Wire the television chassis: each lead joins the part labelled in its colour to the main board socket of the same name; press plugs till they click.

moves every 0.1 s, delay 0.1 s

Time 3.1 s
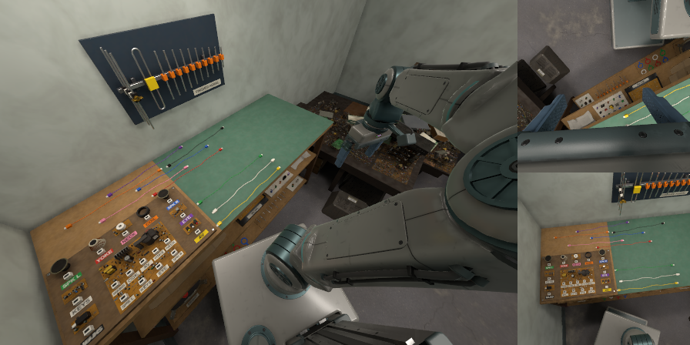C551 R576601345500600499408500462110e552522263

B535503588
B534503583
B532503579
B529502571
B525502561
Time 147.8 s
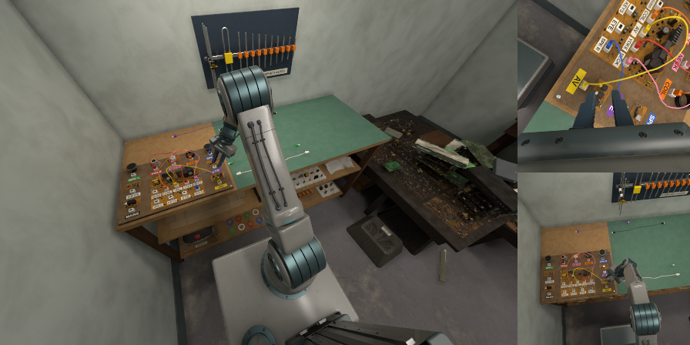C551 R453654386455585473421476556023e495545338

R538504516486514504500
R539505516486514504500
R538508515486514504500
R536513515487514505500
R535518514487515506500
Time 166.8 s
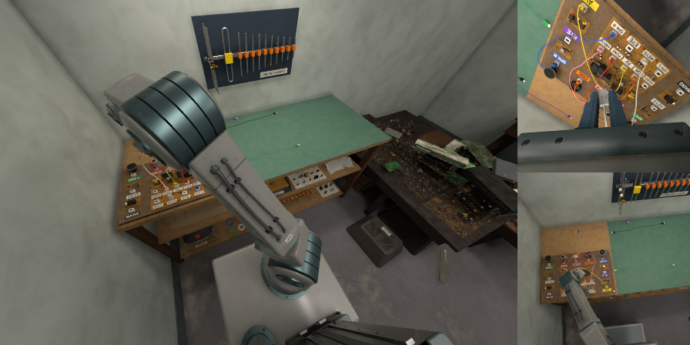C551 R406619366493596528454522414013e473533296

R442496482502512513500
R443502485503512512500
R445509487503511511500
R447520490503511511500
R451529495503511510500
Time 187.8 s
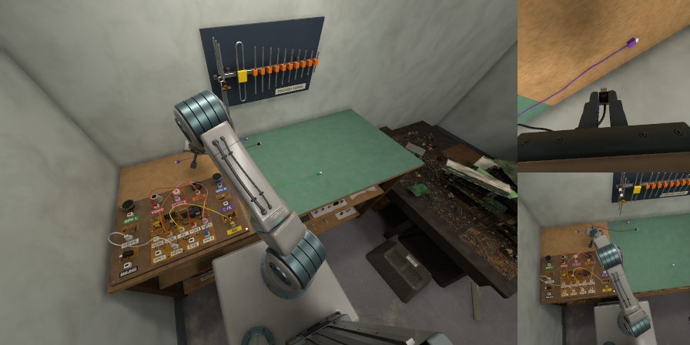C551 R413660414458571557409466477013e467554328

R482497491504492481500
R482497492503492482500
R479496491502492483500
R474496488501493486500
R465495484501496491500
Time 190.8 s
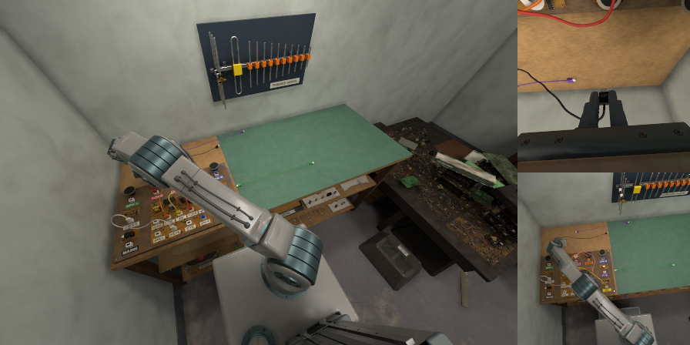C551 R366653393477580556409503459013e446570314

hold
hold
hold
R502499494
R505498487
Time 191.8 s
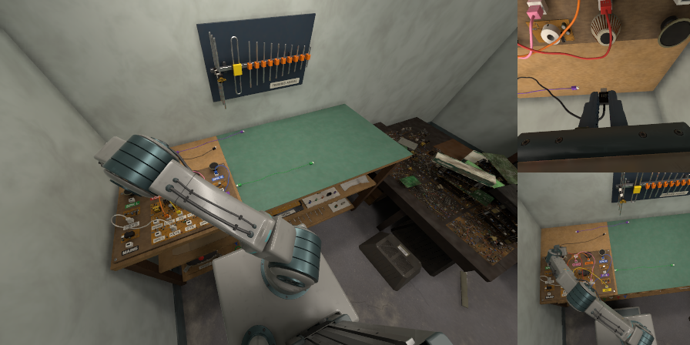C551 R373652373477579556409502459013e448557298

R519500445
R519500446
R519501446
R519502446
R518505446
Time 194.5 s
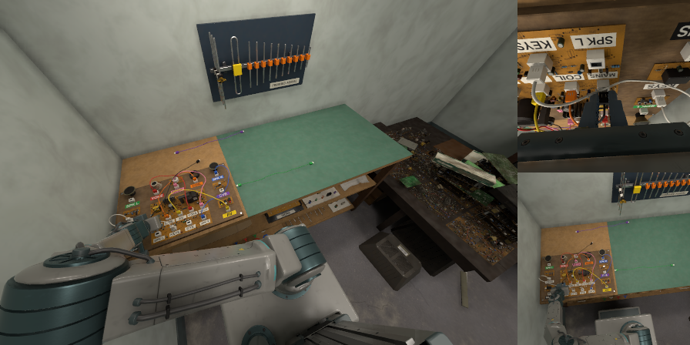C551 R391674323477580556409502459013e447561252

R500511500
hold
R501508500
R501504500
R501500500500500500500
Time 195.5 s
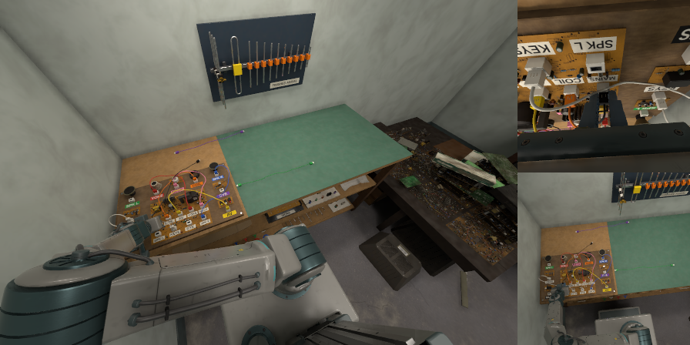C551 R391675323477580556409502459013e447561251

hold
R500500500
R501498498500500499500
R502493495500499499500
R504485493500497498500
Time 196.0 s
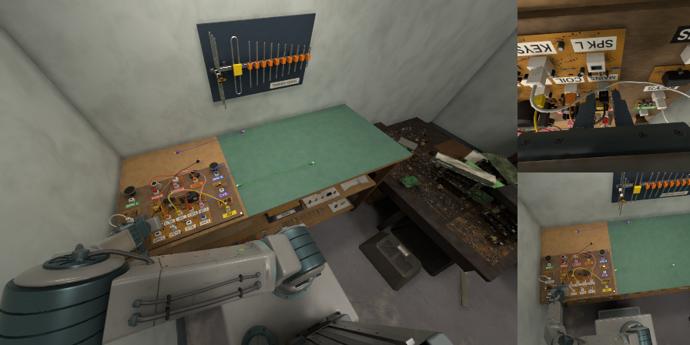C551 R391674322477580556409502459023e448560251

R506477492499495495500e516472513
R507471495499492492500e520465527
R506469503499488489500e521464538
R505472512498485487500e519470545
R504476519498485486500e516476548
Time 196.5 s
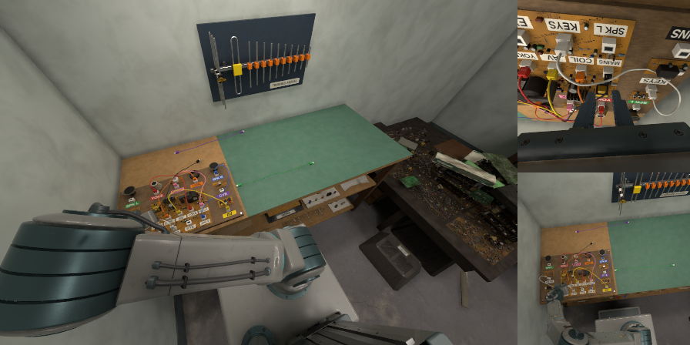C551 R394661322480584551418514444023e457545264

R504482525498485486500
R504487528499485486500
R504491530498485486500
R505495531498484486500
R505497532498484486500
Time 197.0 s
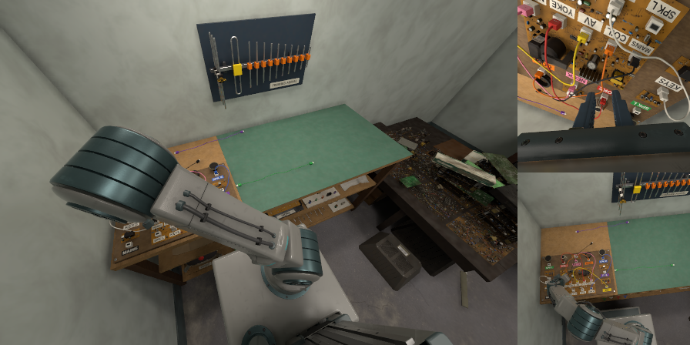C551 R396654335489589544441530425023e461540286

R506499532499484486500
R505499532499485486500
R505500532498485486500
R505500532498485485500
R505500532499484486500
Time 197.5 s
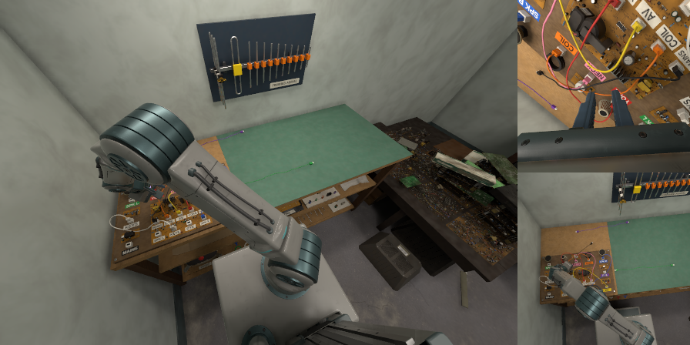C551 R398654353502592539475539411023e461544301

R505500532499484486500
R505500532498484486500
R505500532498485486500
R505500532499485486500
R505500532499484486500
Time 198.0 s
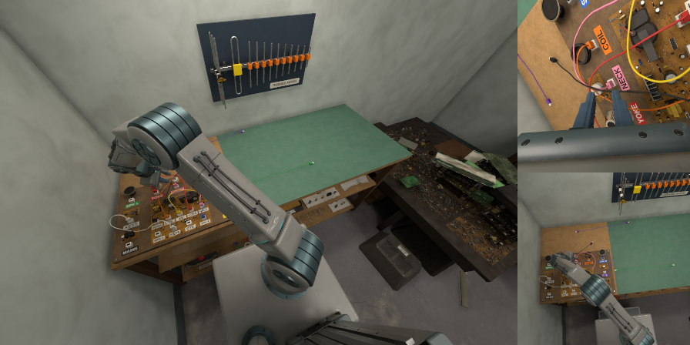C551 R401654369513591539510538408023e459551313

R506501532499484486500
R505501532498485486500
R505500531499485486500
R505502532499484486500
R505503531499484486500
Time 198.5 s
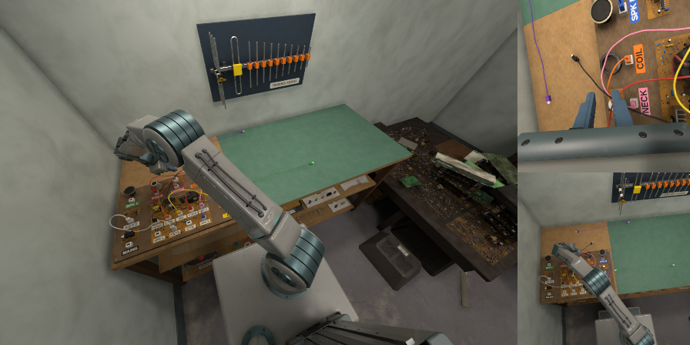C551 R403655385524588541543529414023e457560322

R505505531498485486500
R505508530498485486500
R505511529499484486500
R505514528499484486500
R504517526499485486500
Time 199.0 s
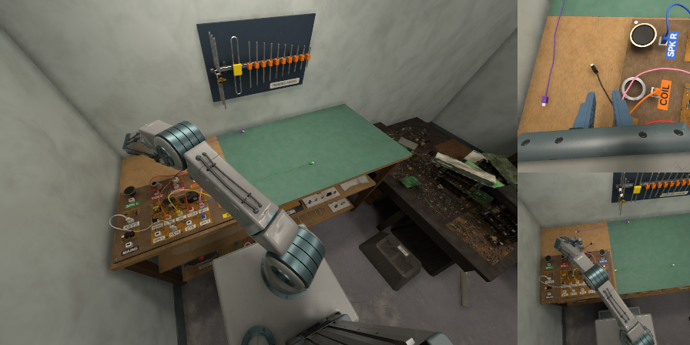C551 R405659398533583546567514427023e454573329

R504520523499485486500
R504521520499486488500
R504520516499489490500
R504517512500493494500
R503512507500496497500
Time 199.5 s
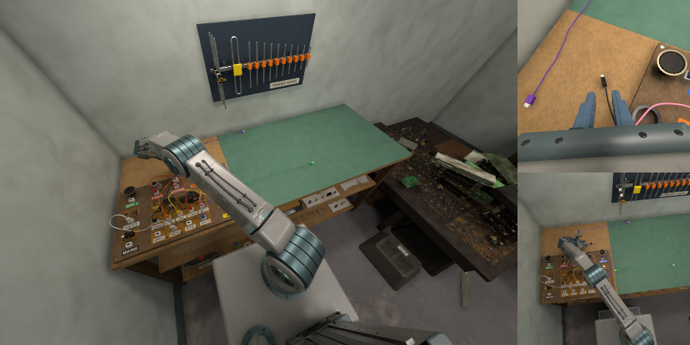C551 R407669407538577552582498443023e451586333

R502506503
hold
hold
R500500500
hold
R501501501
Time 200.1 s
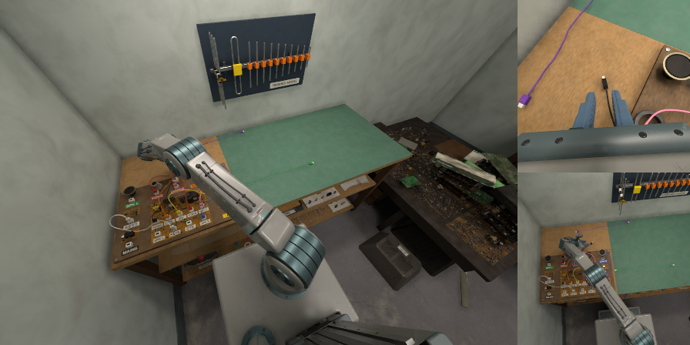C551 R407671408538576552583498444023e451587333

R504505504499497500500
R508510509499494500500
R512515514498491501500
R513519516498490501500
R511519513498492501500
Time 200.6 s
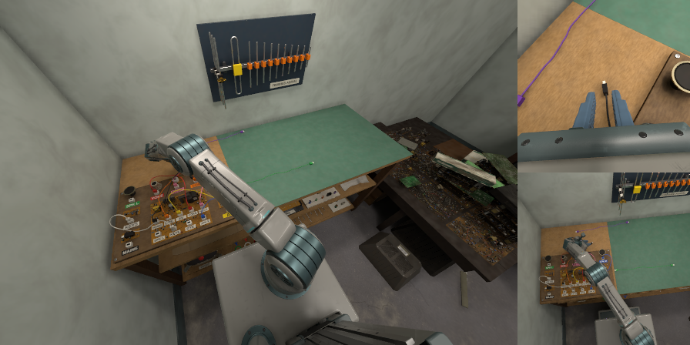C551 R411676413531578554588497453023e454585336

R507516508499495501500
R502511504
R502508503
hold
hold
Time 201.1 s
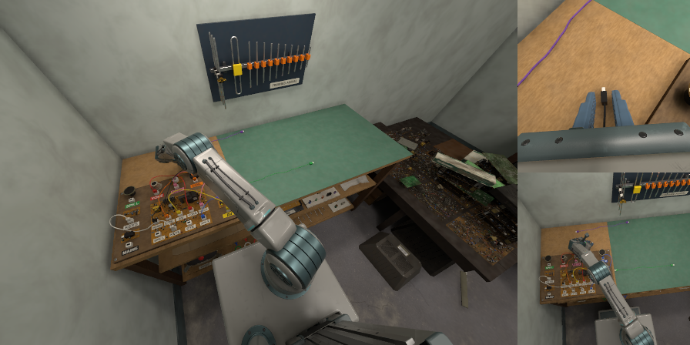C551 R413682416528579555590497457023e455587338

hold
R500500499500500500477
hold
R500500500
hold
R500498500
R500494500
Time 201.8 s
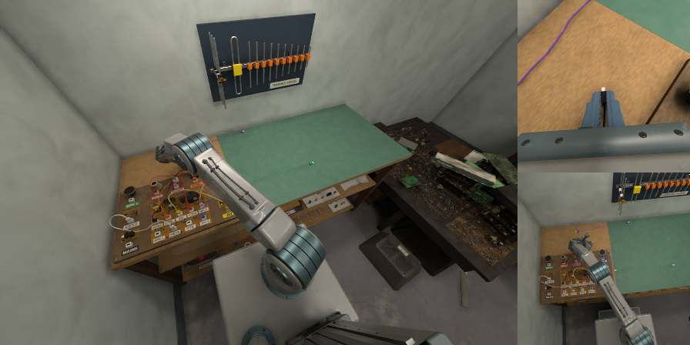C551 R413682416528579555590497457008e455587338

R500489500
R500486500
R500485500
R500486500
R500491500
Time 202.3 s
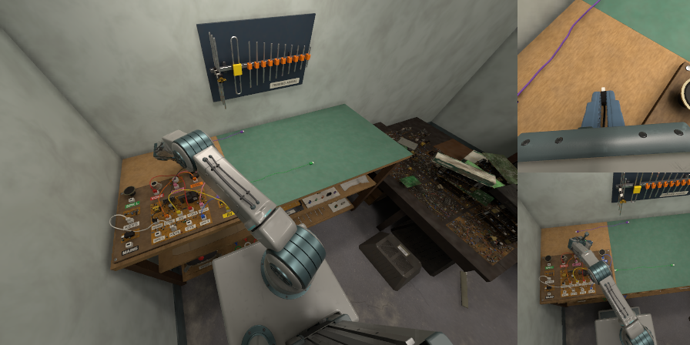C551 R413676416528579555590497457008e456583338

R500495500
hold
hold
hold
R500496495499501501500
R500491489498502502500
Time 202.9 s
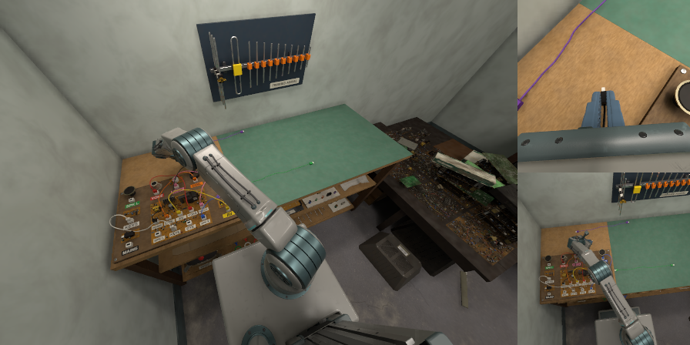C551 R413675416528579555590497457008e456582337

R499481478495503505500
R498473468493505507500
R497466459491506509500
R496464454490506510500
R496464451490507511500
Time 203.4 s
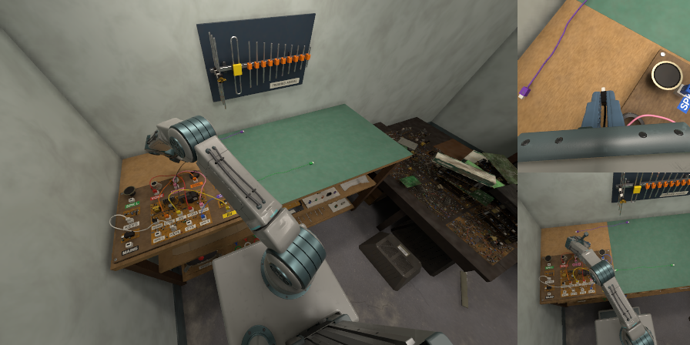C551 R412663401523587544587502451008e463564333

R496464450490507511500
R496466449489507510500
R496469449489507510500
R497476457491506509500
R498483468494504507500
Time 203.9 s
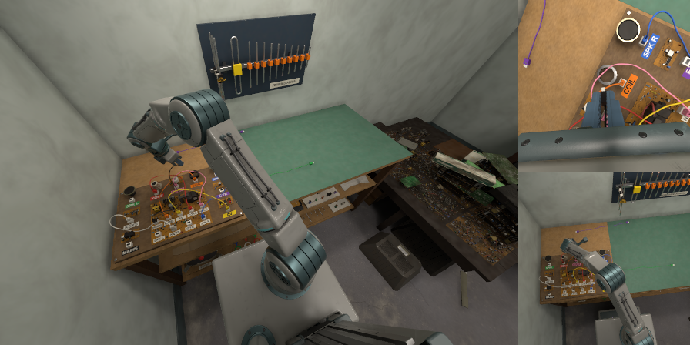C551 R410645375509596526579509439008e474546325

R498492482496502503500
R499497493
hold
hold
hold
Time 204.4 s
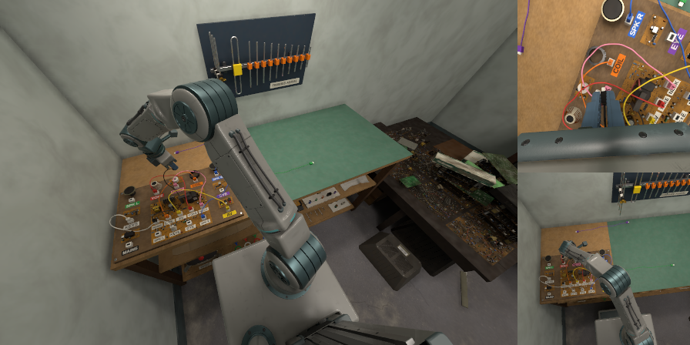C551 R410643370507597522577509437008e476543323

B505500500
B517500500
B533500500
B544500500
B545500500
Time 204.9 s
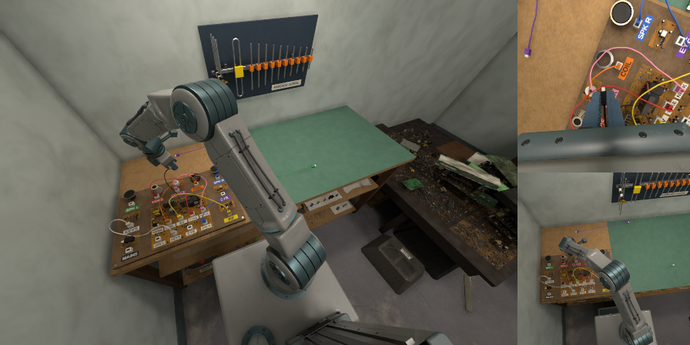C551 R410643370507597522578509437008e476543323

R500500500 B534500500
B517500500
hold
hold
hold
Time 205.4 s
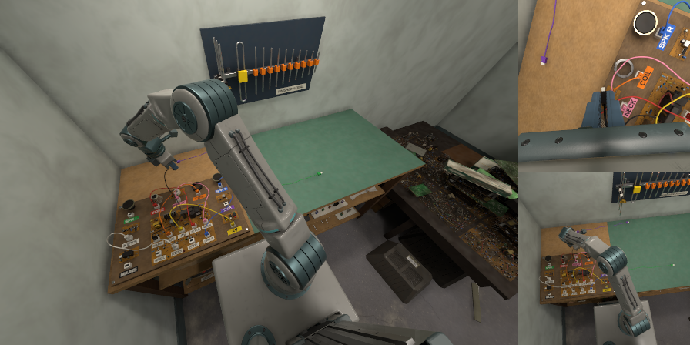C551 R410643370507597522578509437008e476544324

hold
hold
hold
R500497494499501501500
R499494487498502503500
R497488474496503505500
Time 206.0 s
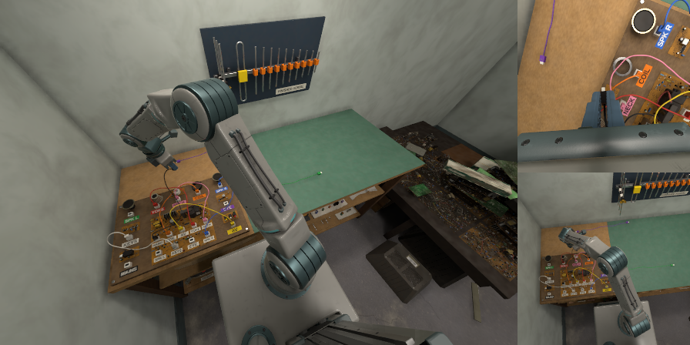C551 R410642368506598521577509436008e477542323

R495485463493504507500
R492486452491505509500
R489490447491506510500
R485497444490507510500
R482503444490507510500
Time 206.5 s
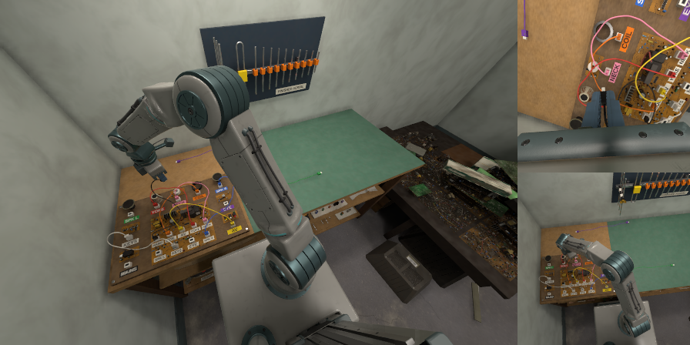C551 R405636345492599508569511428008e483535316

R480509446490506510500
R479512447490506511500
R478515447490506511500
R478515447490507511500
R478515447491507510500
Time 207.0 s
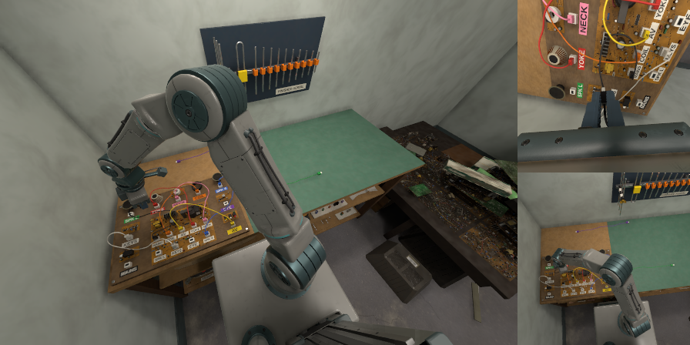C551 R395643318475597493558509419008e481534312

R479515447491506510500
R479517449490506511500
R480520451490506511500
R481525455491506510500
R484529459491506510500
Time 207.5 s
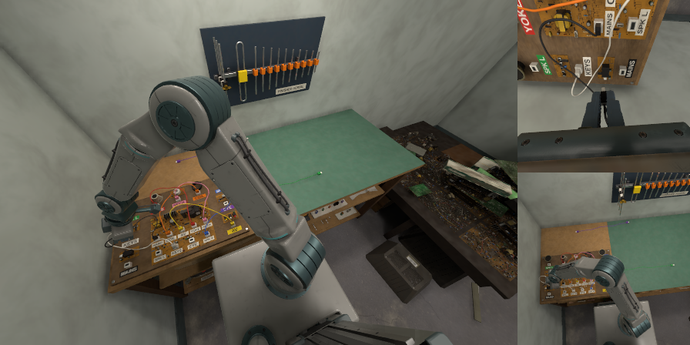C551 R385652293457589482547505412008e473538311

R488533469492506509500
R492534480493505508500
R495531489495503506500
R497525494496502504500
R499517497
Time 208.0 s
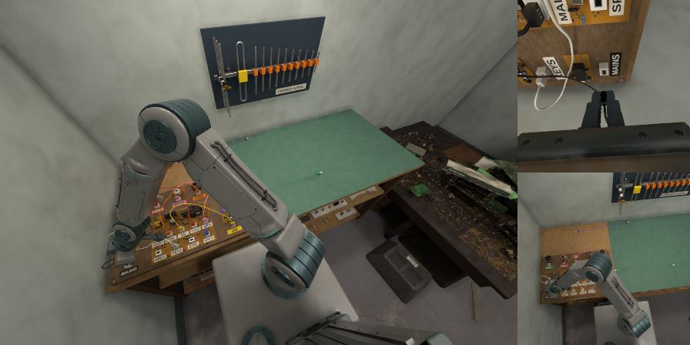C551 R381668282446581476540500408008e463550316

R500510499499501501500
R500504500
hold
R500500500
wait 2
R500504500
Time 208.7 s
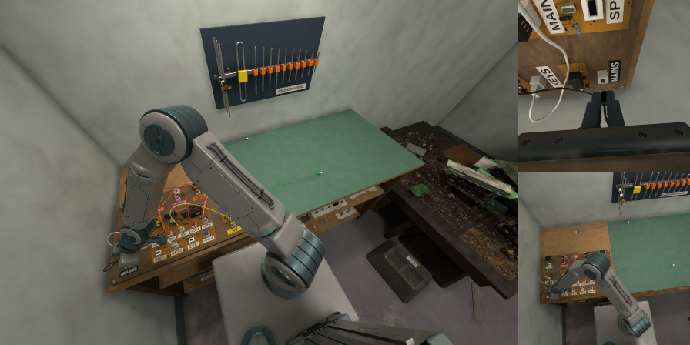C551 R381670282445580476539500408008e461552317

R501508499500501501500
R501510499
R500507500
R500506500
R500507500500500499500
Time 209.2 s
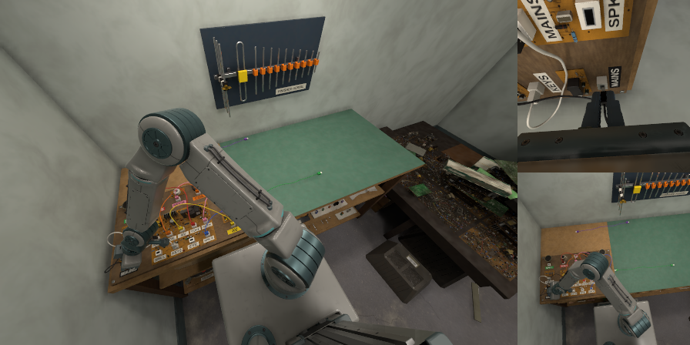C551 R381674282444579477538500408008e459554317

R501508500
R501508500
R501510500500500498500
R501511500
R501508499501500498500
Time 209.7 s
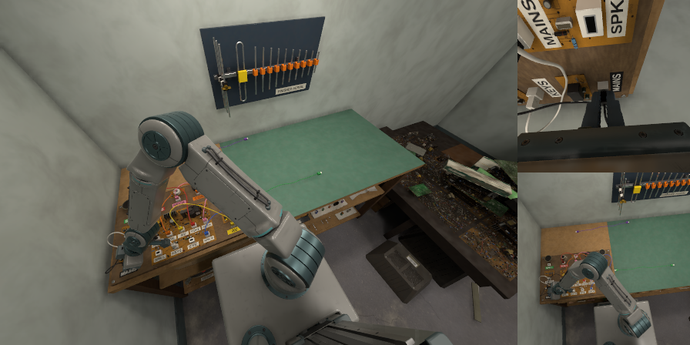C551 R381676282444580477538500408008e457556317

R501507499
R501503499500500499500
R501499500
R501498500
R501498499500499500500
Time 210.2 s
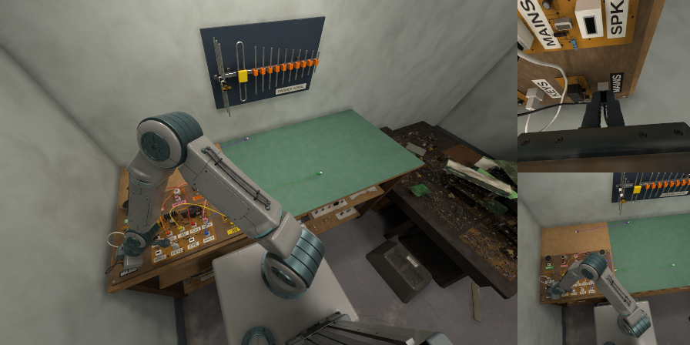C551 R381676282444580477538500408008e458555317

hold
hold
R501498499499500500515
hold
hold
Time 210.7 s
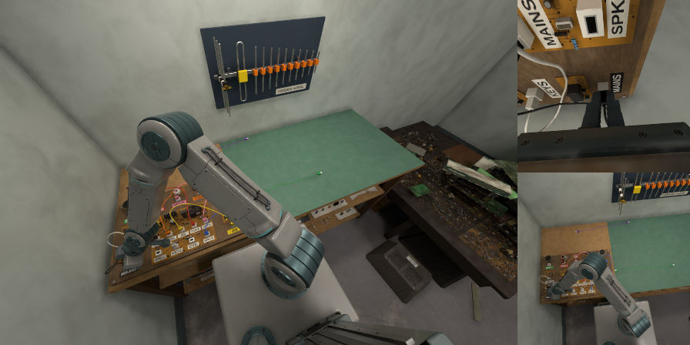C551 R381676282444580476539500408023e458555318

hold
R501499501
R504496502
R508491504499501500500
R513484506496503499500
